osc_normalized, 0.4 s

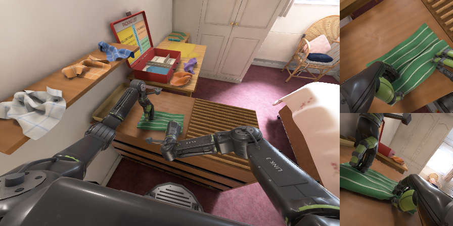R 469 93 711, 48 14 -86, 87 -9 48, 7, tips 15 38 123, 21 59 125, 4 62 125, -12 59 122, -28 60 109. L 495 234 736, -65 -12 -75, -76 8 64, 42, tips 15 -19 124, 21 -75 125, 4 -76 125, -12 -76 122, -27 -78 109. Base. Head 12 50. Camera 98 17 1313, 63 13 -77, 21 -98 0

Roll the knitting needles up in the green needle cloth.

[-0.002, -0.002, 0.008, 0.000, 0.000, 0.000, 0.94, 0.000, 0.008, -0.002, 0.000, -0.006, -0.003, 0.000, -0.007, 0.000, 0.000, 0.000, 0.000, -0.001, -0.007, 0.000, 0.005, 0.003, 0.036, -0.028, -0.324, -0.001, -0.12, 0.000, 0.026, 0.000, 0.000, -0.028, 0.000, -0.001, -0.019, 0.000, 0.000, -0.019, 0.000, 0.000, -0.024, 0.000, 0.000, 0.000, 0.000, 0.000, 0.000]
